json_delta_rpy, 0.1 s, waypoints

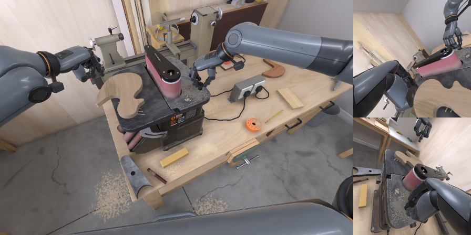R 587 -164 1142, 0 0 -100, 35 94 0, 16, tips 16 32 123, 25 65 124, 6 65 125, -14 59 121. L 585 198 1232, 34 -24 -91, -74 53 -42, 0, tips 23 -44 81, 24 -48 124, 6 -44 75, -13 -40 67. Base. Head -7 54. Camera 123 -9 1581, 58 -7 -81, -12 -99 0

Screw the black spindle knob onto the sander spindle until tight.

{"right": {"position": {"x": 0.8, "y": 13.7, "z": 62.5}, "rotation": {"roll": 0.0, "pitch": 0.0, "yaw": 12.4}, "grip": 0.01, "thumb": {"thumb_x": 6.0, "thumb_y": 28.0, "thumb_z": -11.0}, "index": {"index_x": -1.0, "index_y": -18.0, "index_z": -6.0}, "middle": {"middle_x": 0.0, "middle_y": -10.6, "middle_z": -4.4}, "ring": {"ring_x": 0.0, "ring_y": -0.2, "ring_z": -0.8}}, "left": {"position": {"x": -0.1, "y": 0.0, "z": 0.2}, "rotation": {"roll": 0.1, "pitch": 0.1, "yaw": 0.0}, "thumb": {"thumb_x": 0.0, "thumb_y": -0.1, "thumb_z": 0.1}, "index": {"index_x": 0.1, "index_y": 1.8, "index_z": -1.0}, "middle": {"middle_x": 0.0, "middle_y": 0.4, "middle_z": 0.8}, "ring": {"ring_x": 0.1, "ring_y": 0.5, "ring_z": 0.8}}, "base": {"forward": -0.1, "left": 0.0, "turn_left": 0.0}, "head": {"pan": 0.1, "tilt": 0.0}}
